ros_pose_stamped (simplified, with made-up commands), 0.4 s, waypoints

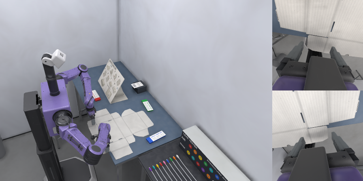R 326 -214 845, -1 5 -100, 11 -99 -5, 94. L 288 97 844, 0 -5 -100, 12 -99 5, 94. Base. Camera 113 -1267 2222, 31 73 -61, 93 -36 4
right_pose: {position: {x: 0.3258, y: -0.2145, z: 0.8446}, orientation: {x: -0.998, y: -0.055, z: 0.006, w: 0.026}}
right_gripper: {position: 0.0940}
left_pose: {position: {x: 0.2881, y: 0.0972, z: 0.8437}, orientation: {x: 0.998, y: 0.059, z: -0.002, w: 0.025}}
left_gripper: {position: 0.0940}
base: {forward: 0.0000, left: 0.0000, turn_left: 0.000}

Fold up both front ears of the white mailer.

right_pose: {position: {x: 0.3245, y: -0.2081, z: 0.8121}, orientation: {x: -0.998, y: -0.060, z: 0.000, w: 0.029}}
left_pose: {position: {x: 0.2884, y: 0.0906, z: 0.8118}, orientation: {x: 0.998, y: 0.062, z: 0.000, w: 0.026}}
